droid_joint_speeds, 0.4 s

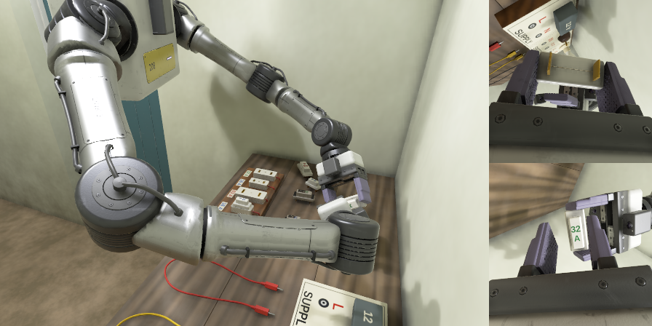R joints 41 51 -53 73 130 -67 -33, 544 -300 176, 7 89 -45, -48 42 77, 36. L joints 60 -6 -80 54 82 -33 -80, 577 -239 175, 19 -78 -60, 74 -29 61, 65. Torso joints 457. Base. Camera 422 -806 570, -12 87 -48, 99 13 -1

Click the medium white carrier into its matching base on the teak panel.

[0.10, -0.14, -0.10, -0.08, -0.04, 0.07, 0.04, 1.00, 0.00, 0.00, 0.00, 0.01, 0.00, 0.00, 0.01, 0.41, -0.003, 0.000, 0.000, 0.000]
